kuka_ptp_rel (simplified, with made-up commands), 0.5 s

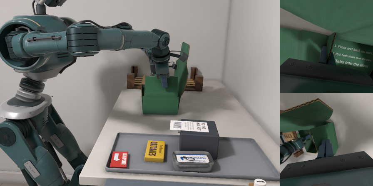R joints 99 35 -98 87 -71 61 -134, 546 -79 142, 14 46 -88, 5 -89 -45, 2. L joints 95 31 -110 87 -94 67 -118, 544 150 21, 18 0 -98, 7 -100 2, 2. Torso joints 383. Base. Camera 519 -1149 410, -6 96 -28, 100 7 2

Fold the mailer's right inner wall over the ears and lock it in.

R: PTP_REL {A1 3.17, A2 -13.08, A3 -8.34, A4 -3.99, A5 -8.07, A6 4.84, A7 9.21}
R: GRIP(59.5)
L: PTP_REL {A1 -0.28, A2 0.60, A3 -1.14, A4 2.58, A5 -4.22, A6 -2.32, A7 3.74}
L: GRIP(0.0)
